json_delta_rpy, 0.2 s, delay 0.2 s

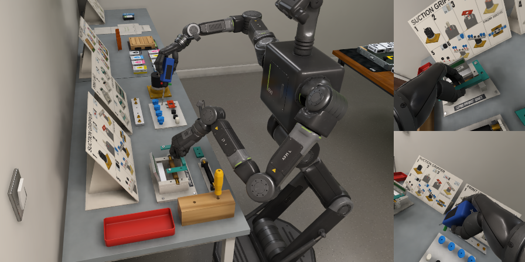R 405 -432 282, 22 32 -92, 94 17 28, 36, tips 15 20 124, 24 71 125, 6 71 125, -10 43 56, -22 42 51. L 421 -26 116, 1 -19 -98, -100 -3 0, 8, tips 15 -36 124, 24 -59 125, 6 -60 125, -10 -42 56, -22 -41 51. Base. Camera 643 1067 964, -21 -81 -55, -97 24 2

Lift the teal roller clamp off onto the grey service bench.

{"right": {"position": {"x": 0.0, "y": -0.4, "z": -0.2}, "grip": 0.22}, "left": {"position": {"x": -2.8, "y": -47.6, "z": -1.9}, "rotation": {"roll": 0.1, "pitch": -0.8, "yaw": -3.3}, "grip": 0.00}}
